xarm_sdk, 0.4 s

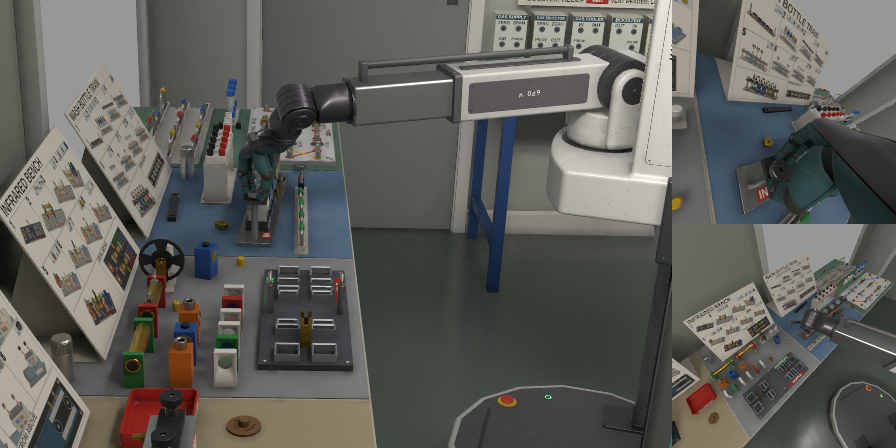R 701 295 115, 0 -1 -100, 80 -60 0, 25, tips 17 28 122, 24 68 123, 6 69 122, -8 30 71, -16 30 61. Base. Camera 61 2127 849, 23 -90 -38, -96 -26 3
arm.set_servo_cartesian([701.3, 295.1, 115.2, 179.9, 0.4, 53.3])
arm.set_gripper_position(229)
arm.move_thumb(16.8, 28.3, 121.8)
arm.move_index(24.1, 68.0, 122.7)
arm.move_middle(6.0, 68.6, 121.8)
arm.move_ring(-7.7, 29.9, 71.0)
arm.move_little(-16.4, 29.6, 61.4)
base.move(0.0, 0.0, 0.0)

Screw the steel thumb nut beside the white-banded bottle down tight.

arm.set_servo_cartesian([699.9, 293.5, 115.4, 180.0, 0.5, 108.7])
arm.set_gripper_position(203)
arm.move_thumb(16.7, 30.7, 121.1)
arm.move_index(24.2, 67.4, 122.7)
arm.move_middle(6.0, 67.2, 121.8)
arm.move_ring(-7.7, 29.9, 70.9)
arm.move_little(-16.1, 29.7, 61.8)
base.move(0.0, 0.1, 0.0)
